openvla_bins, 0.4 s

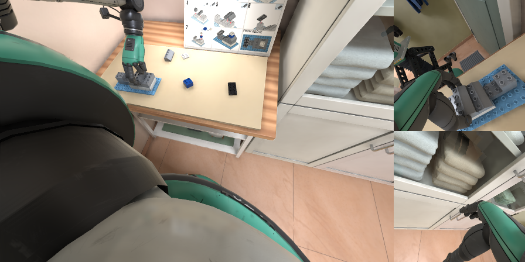R 588 28 328, 7 44 89, 69 -67 27, 96, tips 15 -12 123, 21 106 124, 4 106 125, -13 107 122, -28 104 102. L -231 -227 574, 6 42 90, 22 -89 40, 57, tips 15 -11 124, 24 -83 125, 6 -83 124, -10 -43 56, -22 -42 51. Base. Camera 466, -8 -44 -89

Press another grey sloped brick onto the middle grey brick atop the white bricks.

128 128 128 128 128 128 255 128 128 128 128 128 128 128 128 128 128 128 128 128 128 128 127 122 119 127 127 129 112 128 128 128 128 128 128 128 128 128 128 128 128 128 128 128 128 128 128
